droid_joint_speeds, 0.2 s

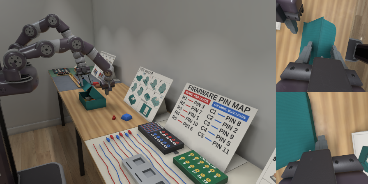R joints -3 72 -1 68 -138 -44 58, 591 -59 891, 6 47 -88, 100 2 8, 0. L joints -14 38 15 103 -112 -28 42, 461 -8 966, 9 -46 -88, -100 -3 -9, 58. Torso joints 779. Base. Camera 168 -1397 1396, 43 84 -34, 89 -45 1

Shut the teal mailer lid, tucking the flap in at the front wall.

[-0.16, 0.10, 0.05, -0.06, 0.11, 0.13, 0.02, 1.00, -0.04, -0.21, 0.37, -0.02, 0.77, 0.18, -0.83, 0.41, 0.000, 0.000, 0.000, 0.00]
